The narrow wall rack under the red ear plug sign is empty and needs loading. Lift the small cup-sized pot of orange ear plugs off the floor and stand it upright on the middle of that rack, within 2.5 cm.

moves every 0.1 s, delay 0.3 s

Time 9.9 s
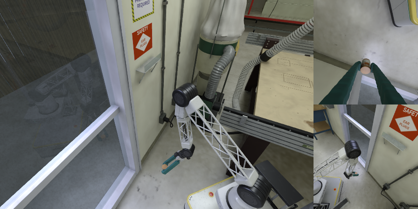C542 R519879452458590512477502403053e548658454

R492443519502512502500
R494443518502512502500
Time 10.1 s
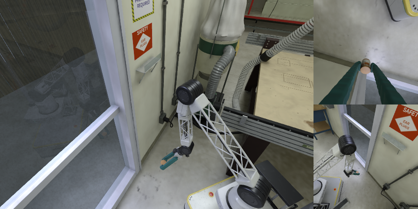C542 R517870455458590516470502405053e551651450

R495442517501511502500
R496441516501510502500
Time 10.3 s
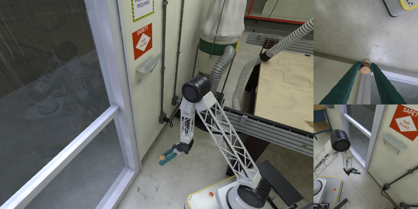C542 R515858460459589520461503408053e557639440

R498441515501509502500
R499441515501508502500
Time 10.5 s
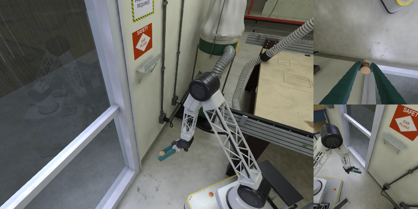C542 R514846463459588525453503412053e564628431

R500441514501507502500
R501439515500507502500
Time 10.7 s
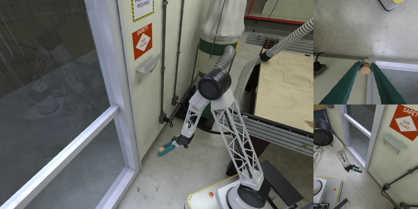C542 R513834467460587528447503415053e573618422

R502436515500507501500
R503435516501506500500
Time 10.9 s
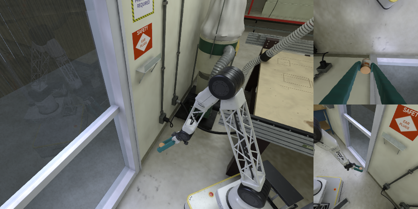C542 R513821470460587530442502418053e582610413

R503433516501505500500
R503432517501505500500
